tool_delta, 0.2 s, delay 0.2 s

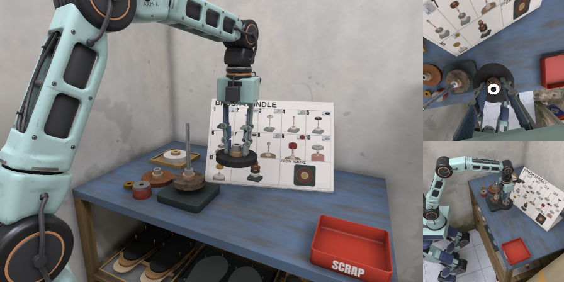R 68 252 715, 0 100 0, 92 0 -40, 37. Base. Camera 443, 0 31 95, 100 0 0

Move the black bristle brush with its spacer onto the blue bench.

R500500562500500500495 B500500500
